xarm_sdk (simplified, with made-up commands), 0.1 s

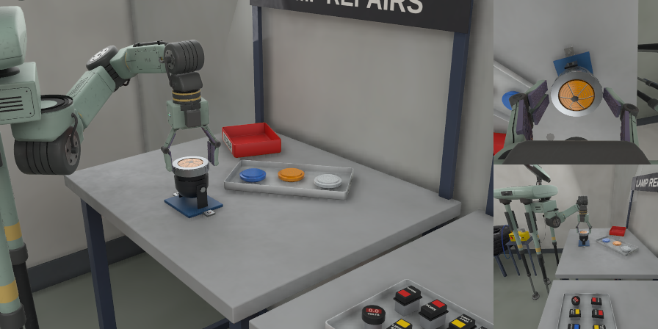R 535 -27 110, 0 0 -100, -100 -7 0, 93. Base. Camera 274 -1301 615, 28 89 -37, 95 -31 -3
arm.set_servo_cartesian([534.6, -26.7, 109.9, 180.0, -0.1, -85.9])
arm.set_gripper_position(659)
base.move(0.0, 0.0, 0.0)

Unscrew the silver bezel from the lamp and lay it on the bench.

arm.set_servo_cartesian([534.7, -26.7, 110.0, 180.0, -0.1, -113.1])
base.move(0.2, 0.0, 0.0)
